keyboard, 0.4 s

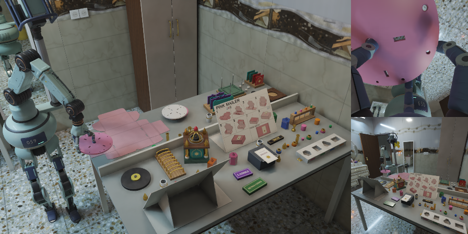R -581 1110 1390, -5 100 -1, -90 -5 -42, 103, tips 0 -66 146, 49 26 147, -50 26 147. Base. Camera 1271, -2 56 83, 100 4 0

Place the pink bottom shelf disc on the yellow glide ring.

> x15 B 117 -29 11.6
